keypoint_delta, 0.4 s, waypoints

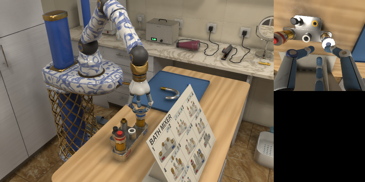R 3 642 916, 0 100 0, 80 0 60, 33, tips 0 -25 147, 21 13 147, -21 12 147. Base. Camera 810, -1 52 86, 100 2 0

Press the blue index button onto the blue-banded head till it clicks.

R582528621503500505496500499t500500500i500500500m500500500 B500500500
